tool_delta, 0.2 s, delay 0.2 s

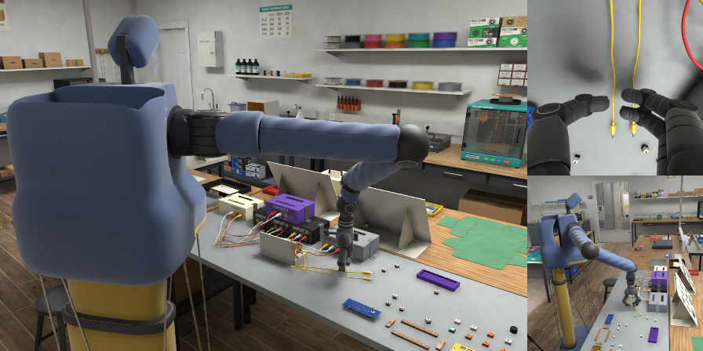R 308 844 1469, 0 100 0, 32 0 95, 15, tips 0 -20 158, 15 18 160, -15 18 160. Base. Camera 890, 0 30 95, 100 1 0

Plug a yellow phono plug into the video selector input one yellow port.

R489500504499500500501i500500500m500500500 B500500500
